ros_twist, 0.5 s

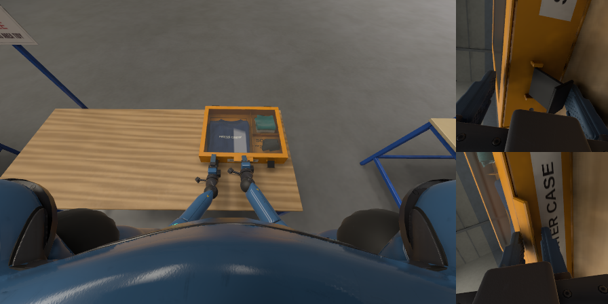R 526 -98 85, 88 0 -47, -47 0 -88, 25. L 522 88 59, 95 -1 -31, -31 0 -95, 92. Base. Head 0 60. Camera 94 0 926, 50 0 -87, 0 -100 0

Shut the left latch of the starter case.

right_twist: {linear: {x: 0.000, y: 0.000, z: 0.000}, angular: {x: 0.00, y: 0.00, z: 0.00}}
right_gripper: {position: 0.023}
left_twist: {linear: {x: -0.008, y: -0.002, z: 0.017}, angular: {x: 0.00, y: 0.00, z: 0.00}}
left_gripper: {position: 0.091}
cmd_vel: {linear: {x: 0.000, y: 0.000}, angular: {z: 0.000}}
head: {pan: 0.00, tilt: 0.00}
